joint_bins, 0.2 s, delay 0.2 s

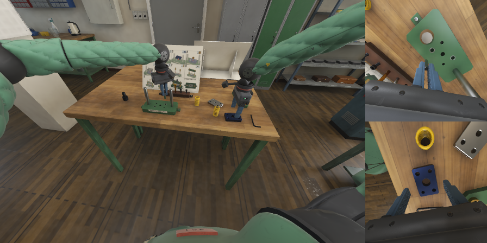R joints -22 133 6 128 -66 51 -32, 577 -399 918, 0 1 -100, 96 -29 0, 76. L joints 103 21 -101 94 101 -83 87, 786 -53 945, 1 0 -100, -27 96 0, 9. Torso joints 551. Camera 143 -21 1315, 71 -16 -69, -21 -98 0

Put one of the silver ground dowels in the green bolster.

128 128 128 128 128 128 128 176 128 128 128 129 128 128 127 0 128
